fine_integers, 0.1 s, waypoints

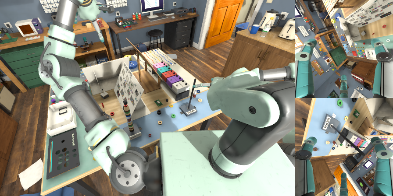R 544 -180 291, 59 28 -76, 69 32 65, 142, tips 0 -82 147, 71 41 147, -71 41 147. L 607 406 671, 67 18 -72, -61 -41 -68, 142, tips 0 82 147, 71 -41 147, -71 -41 147. Base. Camera -91 152 857, 71 4 -70, 0 -100 -5
54391,-17960,29092,14200,22234,8281,14210,0,-8188,14665,7078,4084,14671,-7076,4084,14671,60675,40612,67056,-21463,12736,-7039,14210,0,8199,14658,7103,-4102,14657,-7104,-4100,14657,0,0,0

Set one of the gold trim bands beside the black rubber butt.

54291,-17880,29068,14228,22213,8360,14210,0,-8180,14669,7068,4079,14675,-7068,4080,14675,59655,35616,57056,-22558,14869,-4891,14210,0,8202,14656,7110,-4106,14652,-7111,-4104,14652,0,1,0
